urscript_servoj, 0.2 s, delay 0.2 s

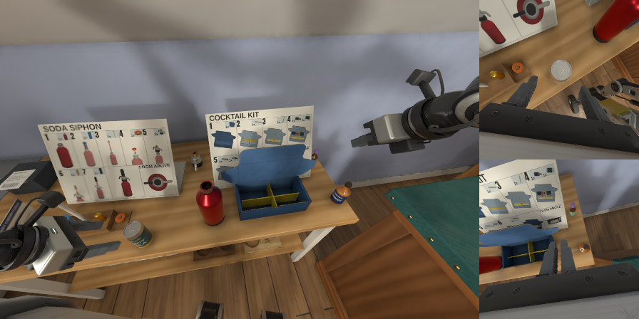R joints 56 67 -44 125 -112 80 35, 463 -256 309, 55 16 -82, 27 -96 0, 8. L joints -1 124 -68 140 -62 -14 -43, 223 363 145, 45 -23 -86, -47 -88 0, 76. Torso joints 452. Base. Camera 120 9 567, 69 8 -72, 11 -99 0
servoj([0.9784, 1.1714, -0.7597, 2.1777, -1.9625, 1.3990, 0.6102]) # right
rq_move(237) # right
servoj([-0.0144, 2.1624, -1.1918, 2.4412, -1.0902, -0.2415, -0.7575]) # left
rq_move(78) # left
set_torso([0.452])
set_base([0.000, 0.000, 0.0000])

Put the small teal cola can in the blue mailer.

rq_move(234) # right
servoj([0.0679, 2.1443, -1.2171, 2.4164, -1.1849, -0.1492, -0.7253]) # left
set_base([0.000, 0.000, 0.0001])
